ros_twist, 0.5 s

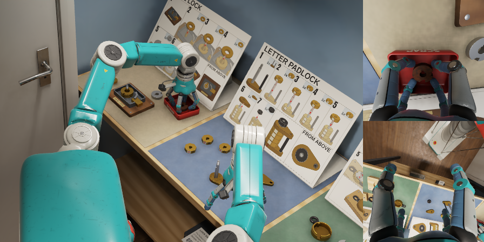R 419 -21 1090, 0 0 -100, 0 100 0, 126, tips 0 -73 123, 72 0 123, 0 72 123, -72 0 123. L 439 645 868, -1 1 -100, -89 46 1, 46, tips 0 29 123, 30 0 122, 0 -30 122, -30 0 123. Base. Camera -7 -976 2215, 20 74 -65, 98 -21 7

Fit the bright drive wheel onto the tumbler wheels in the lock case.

right_twist: {linear: {x: 0.000, y: 0.000, z: 0.000}, angular: {x: 0.00, y: 0.00, z: 0.00}}
right_gripper: {position: 0.126}
right_thumb: {thumb_x: 0.000, thumb_y: 0.000, thumb_z: 0.000}
right_index: {index_x: 0.000, index_y: 0.000, index_z: 0.000}
right_middle: {middle_x: 0.000, middle_y: 0.000, middle_z: 0.000}
right_ring: {ring_x: 0.000, ring_y: 0.000, ring_z: 0.000}
left_twist: {linear: {x: -0.015, y: 0.017, z: 0.079}, angular: {x: 0.00, y: 0.01, z: -0.03}}
left_gripper: {position: 0.055}
left_thumb: {thumb_x: 0.000, thumb_y: 0.010, thumb_z: 0.002}
left_index: {index_x: 0.008, index_y: 0.000, index_z: 0.001}
left_middle: {middle_x: 0.000, middle_y: -0.009, middle_z: 0.002}
left_ring: {ring_x: -0.011, ring_y: 0.000, ring_z: 0.002}
cmd_vel: {linear: {x: 0.000, y: 0.000}, angular: {z: 0.000}}
